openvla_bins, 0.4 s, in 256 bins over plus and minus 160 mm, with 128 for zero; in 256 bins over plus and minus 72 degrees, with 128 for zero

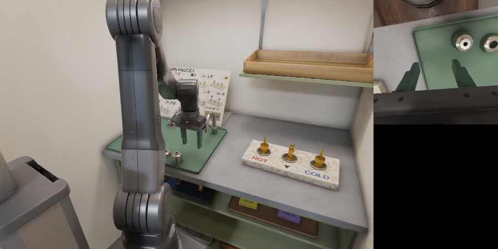R 21 74 939, 6 88 46, -86 -19 48, 58. Camera 609, -6 -88 -47

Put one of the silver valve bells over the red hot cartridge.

80 135 142 128 128 128 134
